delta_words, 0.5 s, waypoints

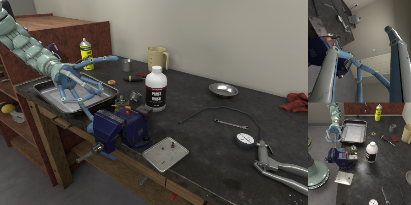R -156 266 476, 81 16 -56, -50 -30 -81, 2, tips 0 -7 165, 115 -37 182, 4 6 165, -4 6 166, -116 -38 182. Camera 456, 1 51 86, 100 -3 0

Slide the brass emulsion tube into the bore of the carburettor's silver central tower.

R right 10 up 15 away 25 tipaway 32 cw 13 tipright 10 close 2t500503499i500500500m499498498r502497498l500500500
